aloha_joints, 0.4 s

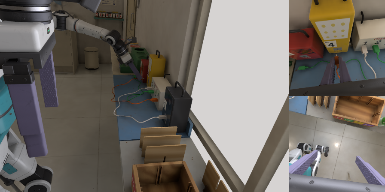R joints 152 76 -114 118 -60 115 -135, 301 -360 278, 0 0 -100, 0 -100 0, 128. L joints 91 55 -100 90 -113 53 43, 649 327 68, 57 -1 -82, -2 -100 0, 13. Torso joints 351. Base. Camera 378 -673 488, 26 85 -46, 96 -25 8
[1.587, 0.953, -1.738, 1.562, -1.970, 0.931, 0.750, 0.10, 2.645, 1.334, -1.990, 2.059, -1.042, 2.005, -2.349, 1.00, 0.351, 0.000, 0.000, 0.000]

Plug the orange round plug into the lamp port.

[1.557, 0.923, -1.732, 1.490, -1.929, 0.869, 0.644, 0.00, 2.646, 1.334, -1.990, 2.059, -1.042, 2.006, -2.349, 1.00, 0.351, 0.000, 0.000, 0.000]
